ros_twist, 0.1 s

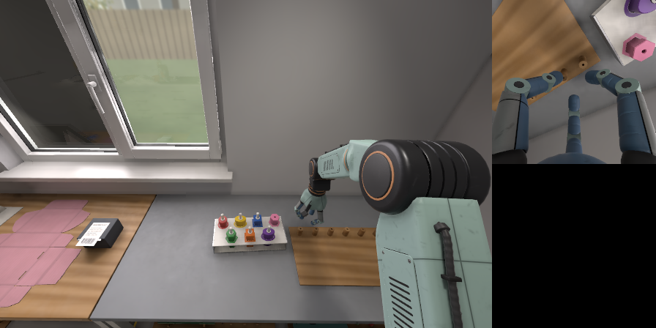R 557 -24 182, 4 -3 -100, 91 42 2, 37, tips 0 -26 146, 23 13 147, -23 13 146. Base. Camera 57 213 799, 81 3 -58, 4 -100 0

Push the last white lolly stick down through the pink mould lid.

twist: {linear: {x: 0.023, y: -0.243, z: 0.000}, angular: {x: -0.05, y: -0.12, z: 0.01}}
gripper: {position: 0.037}
thumb: {thumb_x: 0.000, thumb_y: 0.000, thumb_z: 0.000}
index: {index_x: 0.000, index_y: 0.000, index_z: 0.000}
middle: {middle_x: 0.000, middle_y: 0.000, middle_z: 0.000}
cmd_vel: {linear: {x: 0.000, y: 0.000}, angular: {z: 0.00}}
